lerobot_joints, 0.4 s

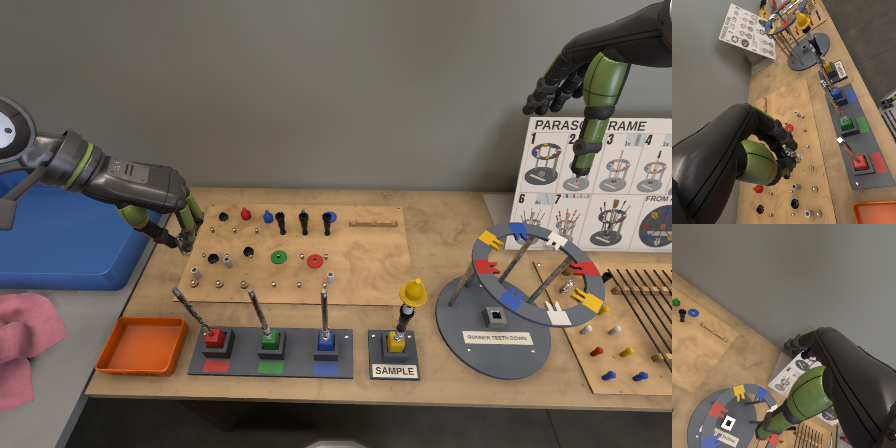R joints 107 63 -68 119 -96 98 -125, 423 -252 412, 0 0 -100, 100 0 0, 96, tips 15 -12 123, 21 106 124, 4 106 125, -13 107 122, -28 104 102. L joints 90 73 -82 117 113 -65 -35, 391 228 253, 1 0 -100, -26 96 0, 1, tips 14 -39 124, 26 -57 126, 6 -52 124, -10 -43 56, -22 -42 51. Torso joints 419. Base. Head 0 49. Camera 100 0 620, 66 0 -75, 0 -100 0
{"right_j1.pos": 107.1, "right_j2.pos": 62.7, "right_j3.pos": -68.1, "right_j4.pos": 119.5, "right_j5.pos": -95.9, "right_j6.pos": 98.0, "right_j7.pos": -125.3, "right_grip.pos": 100, "right_thumb_x.pos": 14.9, "right_thumb_y.pos": -12.0, "right_thumb_z.pos": 123.1, "right_index_x.pos": 21.1, "right_index_y.pos": 105.7, "right_index_z.pos": 124.2, "right_middle_x.pos": 3.9, "right_middle_y.pos": 106.3, "right_middle_z.pos": 125.3, "right_ring_x.pos": -12.6, "right_ring_y.pos": 106.7, "right_ring_z.pos": 121.6, "right_little_x.pos": -28.2, "right_little_y.pos": 104.4, "right_little_z.pos": 102.2, "left_j1.pos": 89.9, "left_j2.pos": 73.4, "left_j3.pos": -82.4, "left_j4.pos": 116.5, "left_j5.pos": 113.2, "left_j6.pos": -65.0, "left_j7.pos": -34.9, "left_grip.pos": 1, "left_thumb_x.pos": 14.3, "left_thumb_y.pos": -38.6, "left_thumb_z.pos": 124.1, "left_index_x.pos": 25.8, "left_index_y.pos": -57.2, "left_index_z.pos": 126.2, "left_middle_x.pos": 5.8, "left_middle_y.pos": -52.5, "left_middle_z.pos": 124.1, "left_ring_x.pos": -10.1, "left_ring_y.pos": -43.3, "left_ring_z.pos": 55.7, "left_little_x.pos": -21.8, "left_little_y.pos": -41.8, "left_little_z.pos": 51.0, "t1.pos": 419.3, "forward.pos": 0.0, "left.pos": 0.0, "turn_left.pos": 0.0, "pan.pos": -0.1, "tilt.pos": 48.7}

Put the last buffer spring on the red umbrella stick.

{"right_j1.pos": 107.0, "right_j2.pos": 62.6, "right_j3.pos": -68.1, "right_j4.pos": 119.4, "right_j5.pos": -95.9, "right_j6.pos": 97.9, "right_j7.pos": -125.3, "right_grip.pos": 100, "right_thumb_x.pos": 14.9, "right_thumb_y.pos": -12.0, "right_thumb_z.pos": 123.1, "right_index_x.pos": 21.1, "right_index_y.pos": 105.6, "right_index_z.pos": 124.3, "right_middle_x.pos": 3.9, "right_middle_y.pos": 106.3, "right_middle_z.pos": 125.3, "right_ring_x.pos": -12.6, "right_ring_y.pos": 106.7, "right_ring_z.pos": 121.6, "right_little_x.pos": -28.2, "right_little_y.pos": 104.3, "right_little_z.pos": 102.2, "left_j1.pos": 92.0, "left_j2.pos": 76.3, "left_j3.pos": -80.2, "left_j4.pos": 124.8, "left_j5.pos": 117.5, "left_j6.pos": -67.8, "left_j7.pos": -34.0, "left_grip.pos": 0, "left_thumb_x.pos": 17.3, "left_thumb_y.pos": -50.4, "left_thumb_z.pos": 120.3, "left_index_x.pos": 22.5, "left_index_y.pos": -46.4, "left_index_z.pos": 122.3, "left_middle_x.pos": 6.3, "left_middle_y.pos": -49.9, "left_middle_z.pos": 122.9, "left_ring_x.pos": -10.3, "left_ring_y.pos": -43.7, "left_ring_z.pos": 55.5, "left_little_x.pos": -21.0, "left_little_y.pos": -41.0, "left_little_z.pos": 51.7, "t1.pos": 419.4, "forward.pos": -0.1, "left.pos": 0.1, "turn_left.pos": 0.0, "pan.pos": -0.1, "tilt.pos": 48.7}
